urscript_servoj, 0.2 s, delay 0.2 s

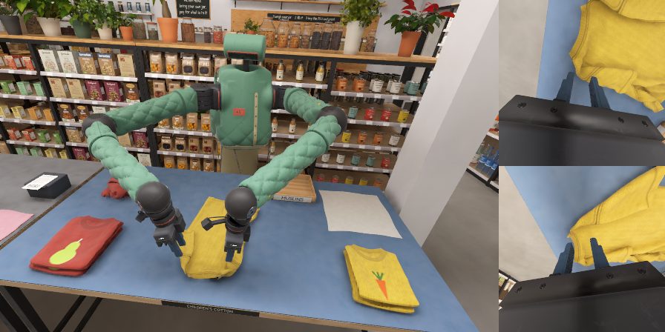R joints 84 51 -90 89 -83 75 -45, 870 -321 106, 2 25 -97, -99 16 2, 32. L joints 96 4 -110 62 113 -72 -46, 914 -166 112, -8 -13 -99, -98 16 6, 30. Torso joints 651. Base. Camera 1421 -215 711, -86 16 -49, 16 99 5
servoj([1.4707, 0.8936, -1.5751, 1.5455, -1.4481, 1.3173, -0.7852]) # right
rq_move(181) # right
servoj([1.6721, 0.0723, -1.9154, 1.0883, 1.9638, -1.2489, -0.8048]) # left
rq_move(186) # left
set_torso([0.651])
set_base([0.000, 0.000, 0.0000])

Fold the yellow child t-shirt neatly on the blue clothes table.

servoj([1.4703, 0.9682, -1.5882, 1.7275, -1.5134, 1.3254, -0.9035]) # right
rq_move(174) # right
servoj([1.7350, 0.1676, -1.9607, 1.3049, 1.9322, -1.1915, -0.4644]) # left
rq_move(174) # left
set_base([0.000, 0.000, -0.0001])
